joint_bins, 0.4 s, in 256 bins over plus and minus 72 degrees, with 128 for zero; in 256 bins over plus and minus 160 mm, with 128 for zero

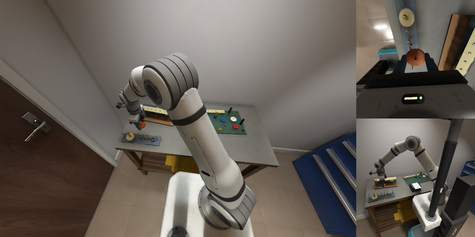R joints -53 35 97 0 49 -38, 400 445 156, 0 0 -100, 100 1 0, 48. Torso joints 520. Base. Head 8 51. Camera -1 160 746, 63 8 -77, 13 -99 0

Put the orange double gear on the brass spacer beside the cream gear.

120 138 117 128 129 136 89 128 128 128 128 128 128
